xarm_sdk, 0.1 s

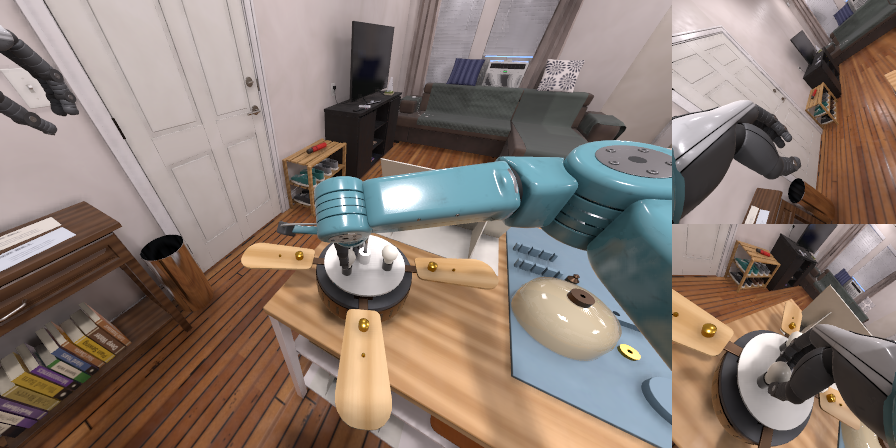R 505 -25 186, 1 1 -100, 95 -31 1, 26, tips 13 25 124, 22 67 126, 4 65 125. L 507 388 466, 34 1 -94, -94 -5 -34, 26, tips 15 -26 124, 21 -68 125, 5 -68 125. Base. Head 0 39. Camera 174 0 543, 78 0 -63, 0 -100 0
right.set_servo_cartesian([505.0, -25.2, 186.0, 179.7, -0.4, 71.8])
right.set_gripper_position(228)
right.move_thumb(13.1, 25.4, 124.1)
right.move_index(21.6, 67.0, 125.6)
right.move_middle(3.9, 65.2, 125.1)
left.set_servo_cartesian([507.0, 387.7, 466.3, -159.9, -0.3, -87.1])
left.set_gripper_position(234)
left.move_thumb(15.1, -26.3, 124.2)
left.move_index(21.4, -67.6, 125.0)
left.move_middle(4.6, -67.9, 125.3)
base.move(0.0, 0.0, 0.0)
head.move(0.0, 39.0)

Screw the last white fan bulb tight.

right.set_servo_cartesian([505.0, -25.3, 186.0, 179.9, -0.4, 71.9])
right.set_gripper_position(99)
right.move_thumb(20.1, 45.4, 119.1)
right.move_index(20.5, 53.6, 121.7)
right.move_middle(4.3, 59.1, 122.4)
left.set_servo_cartesian([506.9, 388.3, 466.2, -159.9, -0.4, -87.1])
left.set_gripper_position(232)
left.move_thumb(14.9, -26.1, 124.2)
left.move_index(21.4, -68.2, 125.0)
left.move_middle(4.5, -67.4, 125.2)
base.move(0.0, 0.1, 0.0)
head.move(-0.1, 39.1)
